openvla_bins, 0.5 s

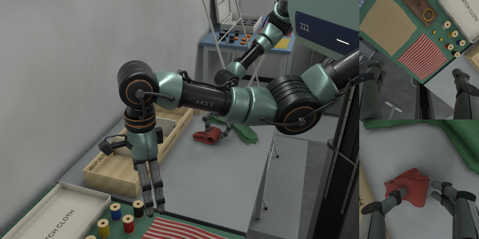R 150 48 1439, -11 83 54, 90 31 -30, 47, tips 0 -33 146, 12 32 147, -12 32 146. L -73 140 740, 1 87 50, -34 -46 82, 126, tips 0 75 145, 12 -74 147, -12 -74 147. Base. Camera 800, -1 -87 -50

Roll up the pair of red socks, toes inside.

127 133 131 151 103 171 92 128 128 128 128 128 128 128 128 128 128 128 128 128 128 128 255 128 128 128 128 128 128 128 128 128 128 128 128
